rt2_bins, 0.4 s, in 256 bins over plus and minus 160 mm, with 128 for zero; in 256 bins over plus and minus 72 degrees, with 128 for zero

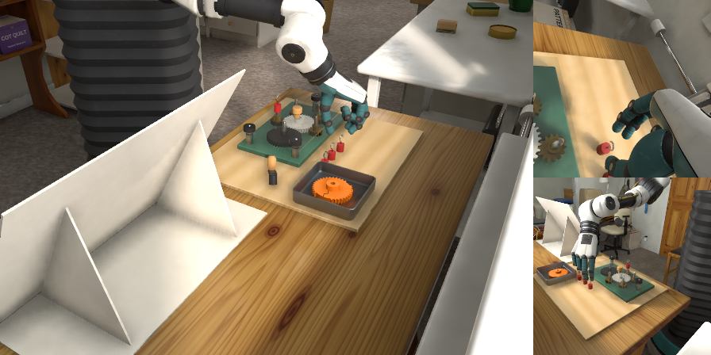R 490 -512 65, 0 0 -100, 97 23 0, 28, tips 15 25 125, 24 69 126, 6 69 126, -10 40 66, -21 39 59. Base. Camera 305 -1421 550, 3 83 -56, 100 -3 1

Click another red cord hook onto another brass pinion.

0 130 128 120 128 128 122 181 128 128 128 128 128 128 128 128 128 128 128 128 128 128 128 128 128 128
